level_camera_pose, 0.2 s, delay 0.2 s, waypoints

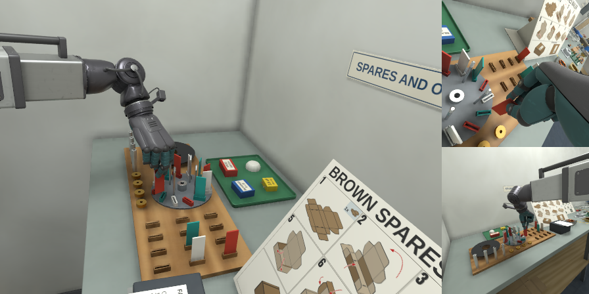R -114 370 612, -2 100 1, 72 2 -69, 0, tips 15 41 122, 23 55 121, 6 54 124, -8 29 64, -17 31 57. Base. Camera 1335, 4 43 90, 100 -9 0
R471592403498600501572502431000t500500500i500500500m500500500r500500500l500500500 B500500500

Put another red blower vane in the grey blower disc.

R469594414498600501579502438001t502514494i499495498m499492495r500500498l501500501
